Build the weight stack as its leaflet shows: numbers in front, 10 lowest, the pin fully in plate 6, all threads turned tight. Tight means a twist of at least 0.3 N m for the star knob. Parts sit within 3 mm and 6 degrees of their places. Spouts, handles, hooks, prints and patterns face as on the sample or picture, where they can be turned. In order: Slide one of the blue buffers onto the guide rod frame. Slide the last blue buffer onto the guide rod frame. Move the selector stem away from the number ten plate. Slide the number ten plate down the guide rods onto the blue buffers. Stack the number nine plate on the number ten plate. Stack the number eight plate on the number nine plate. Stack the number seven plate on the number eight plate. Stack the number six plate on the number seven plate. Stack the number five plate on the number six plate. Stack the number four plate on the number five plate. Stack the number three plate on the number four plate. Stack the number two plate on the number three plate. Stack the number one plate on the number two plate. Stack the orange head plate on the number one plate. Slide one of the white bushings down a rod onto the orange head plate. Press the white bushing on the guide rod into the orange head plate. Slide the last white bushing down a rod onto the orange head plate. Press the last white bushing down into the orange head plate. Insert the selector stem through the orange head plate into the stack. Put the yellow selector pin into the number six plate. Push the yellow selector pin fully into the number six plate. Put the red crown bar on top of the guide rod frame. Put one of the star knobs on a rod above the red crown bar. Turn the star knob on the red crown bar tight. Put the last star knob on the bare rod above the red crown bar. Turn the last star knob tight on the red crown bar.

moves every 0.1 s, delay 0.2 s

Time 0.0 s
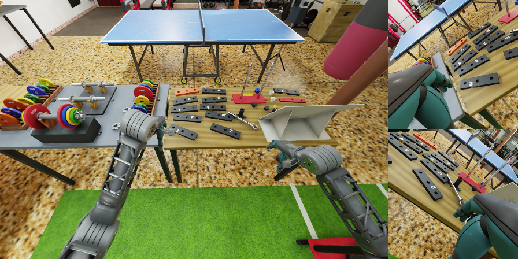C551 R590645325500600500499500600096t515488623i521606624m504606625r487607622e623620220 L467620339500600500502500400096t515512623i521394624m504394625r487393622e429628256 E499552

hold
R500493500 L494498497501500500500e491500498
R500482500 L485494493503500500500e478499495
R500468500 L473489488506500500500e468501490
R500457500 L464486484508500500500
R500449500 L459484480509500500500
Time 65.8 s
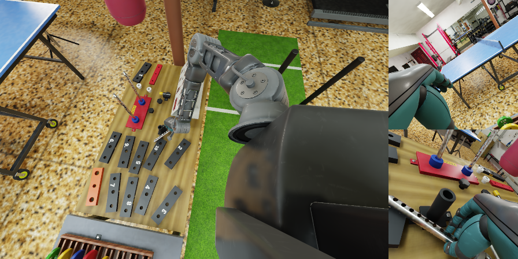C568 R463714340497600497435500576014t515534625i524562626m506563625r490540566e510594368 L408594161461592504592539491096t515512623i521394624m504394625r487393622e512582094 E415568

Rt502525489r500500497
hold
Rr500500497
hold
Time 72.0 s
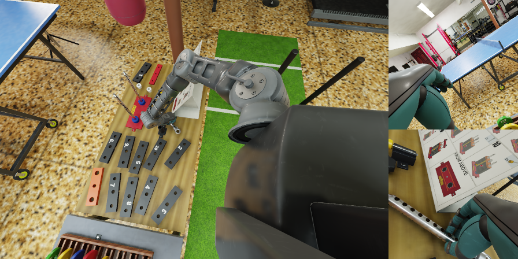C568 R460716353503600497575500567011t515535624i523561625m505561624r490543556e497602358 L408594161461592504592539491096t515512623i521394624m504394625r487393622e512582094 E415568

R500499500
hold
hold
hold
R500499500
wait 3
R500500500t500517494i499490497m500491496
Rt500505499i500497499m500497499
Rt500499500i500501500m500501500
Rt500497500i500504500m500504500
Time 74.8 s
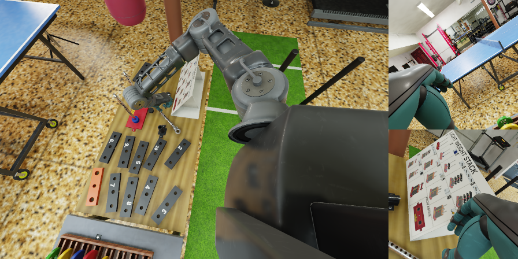C568 R460664353502600497574500567032t515524624i523570625m506571625r490541566e511580373 L408594161461592504592539491096t515512623i521394624m504394625r487393622e512582094 E415568

R500446500
R500457500e505484503
R500467500e500479502
R500472500e499475501 Le500500500
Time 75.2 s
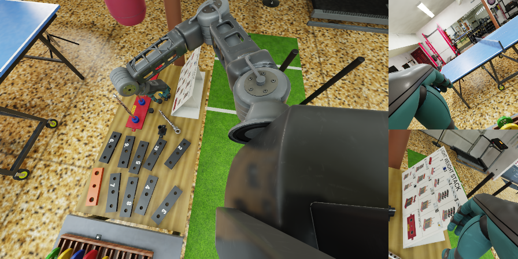C568 R460642353502600497574500567032t515524624i523570625m506571625r490541566e517573375 L408594161461592504592539491096t515512623i521394624m504394625r487393622e512582094 E415568

R500473500e499475500 Le500500500
R500474500e500476500 Le500501500
R499479500e500480499
R499489500
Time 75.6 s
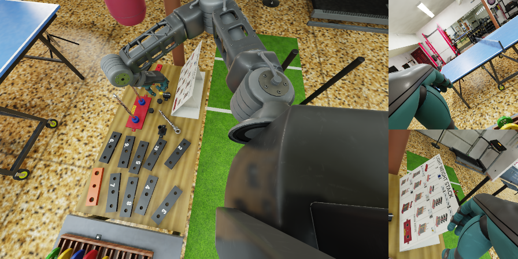C568 R460630353503600497575500567032t515524624i523570625m506571625r490541566e517564376 L408594161461592504592539491096t515512623i521394624m504394625r487393622e512582094 E415568

R500497500
hold
hold
hold
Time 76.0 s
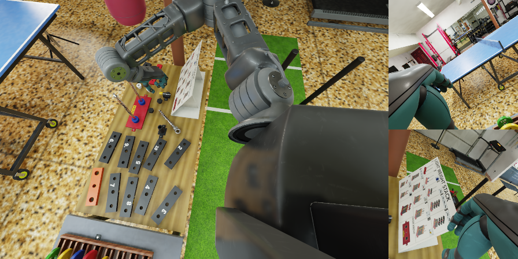C568 R460626353503600497575500567032t515524624i523570625m506571625r490541566e517559376 L408594161461592504592539491096t515512623i521394624m504394625r487393622e512582094 E415568

B500500501
B500500509
B500500525
B500500544
B500500558
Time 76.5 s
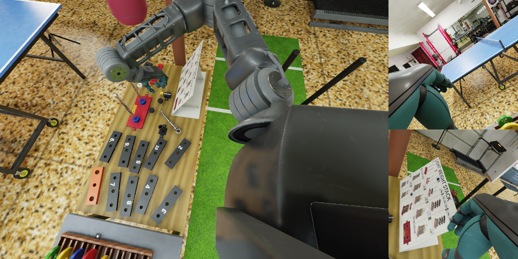C568 R460626353503600497575500567032t515524624i523570625m506571625r490541566e519559376 L408594161461592504592539491096t515512623i521394624m504394625r487393622e511582094 E415568

B500500564
B500500562
B500500552
B500500534
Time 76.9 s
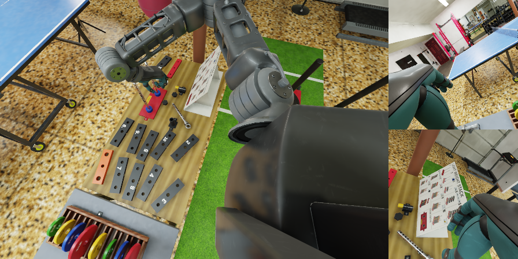C568 R460626353503600497575500567032t515524624i523570625m506571625r490541566e521559376 L408594161461592504592539491096t515512623i521394624m504394625r487393622e509582095 E415568

R500500501 B500500515
hold
hold
hold
